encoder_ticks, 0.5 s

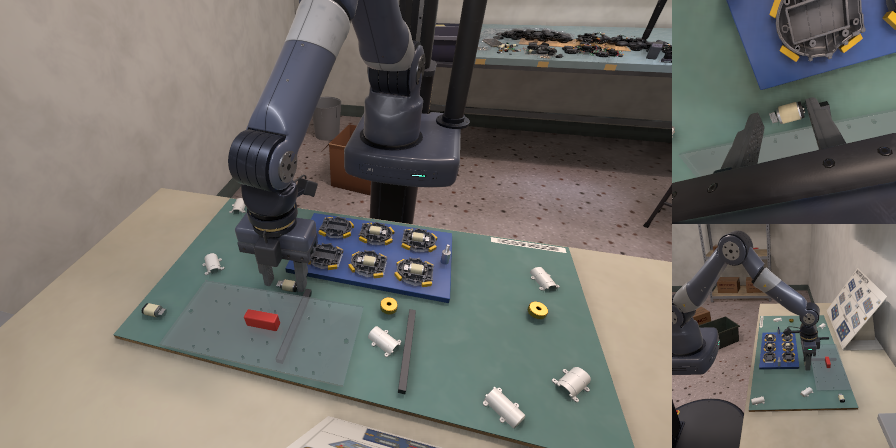R joints 11 52 74 0 54 -12, 577 -95 29, 0 0 -100, -2 100 0, 48. Torso joints 473. Base. Camera 938 105 476, -74 -22 -63, -27 96 -3
2169,2643,2884,2053,2663,1913,48,473,0,0,2048

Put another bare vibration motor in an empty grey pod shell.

2168,2644,2883,2052,2664,1908,5,473,0,0,2048
